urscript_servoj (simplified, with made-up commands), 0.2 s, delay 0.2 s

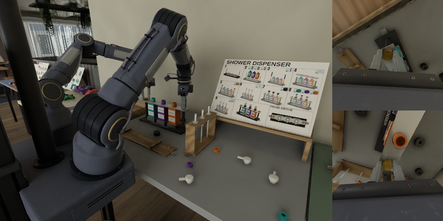R joints -11 49 3 72 -24 66 87, 574 -117 141, 0 0 -100, 89 46 0, 24. L joints 11 51 35 73 -48 74 -89, 574 160 141, 0 0 -100, 85 -53 0, 24. Torso joints 515. Base. Camera -163 -608 444, 72 60 -35, 63 -77 -2
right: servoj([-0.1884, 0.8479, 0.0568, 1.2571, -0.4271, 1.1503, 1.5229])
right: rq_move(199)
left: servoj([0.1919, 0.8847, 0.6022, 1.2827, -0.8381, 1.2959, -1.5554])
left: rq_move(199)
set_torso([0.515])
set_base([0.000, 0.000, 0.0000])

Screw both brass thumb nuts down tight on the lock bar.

right: servoj([-0.2835, 0.8499, -0.1089, 1.2618, -0.2893, 1.1215, 2.2060])
right: rq_move(222)
left: servoj([0.2550, 0.9216, 0.7263, 1.2882, -0.9274, 1.3419, -2.2881])
left: rq_move(223)
set_base([0.000, 0.000, 0.0006])
